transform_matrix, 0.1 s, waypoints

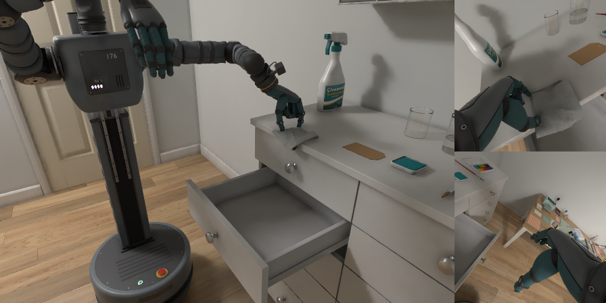R 444 65 1096, 0 0 -100, 100 0 0, 96, tips 15 -12 123, 21 106 124, 4 106 125, -13 107 122, -28 104 102. L 418 468 866, 26 -6 -96, -7 -100 5, 31, tips 15 -16 124, 15 -80 125, 6 -44 74, -10 -40 66, -21 -39 59. Camera 1058 -113 1196, -79 43 -44, 50 87 -3
right matrix: 0.002 1.000 -0.002 0.444 1.000 -0.002 -0.001 0.065 -0.001 -0.002 -1.000 1.096; gripper: 0.096; thumb: 0.015 -0.012 0.123; index: 0.021 0.106 0.124; middle: 0.004 0.106 0.125; ring: -0.013 0.107 0.122; little: -0.028 0.104 0.102
left matrix: 0.964 -0.067 0.257 0.418 -0.053 -0.997 -0.062 0.468 0.260 0.046 -0.964 0.866; gripper: 0.031; thumb: 0.015 -0.016 0.124; index: 0.015 -0.080 0.125; middle: 0.006 -0.044 0.074; ring: -0.010 -0.040 0.066; little: -0.021 -0.039 0.059

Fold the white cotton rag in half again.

right matrix: 0.002 1.000 -0.001 0.444 1.000 -0.002 0.000 0.065 0.000 -0.001 -1.000 1.097
left matrix: 0.965 -0.075 0.253 0.417 -0.060 -0.996 -0.065 0.467 0.257 0.048 -0.965 0.864; gripper: 0.000; thumb: 0.017 -0.047 0.117; index: 0.018 -0.051 0.119; middle: 0.006 -0.044 0.071; ring: -0.010 -0.040 0.063; little: -0.021 -0.039 0.056
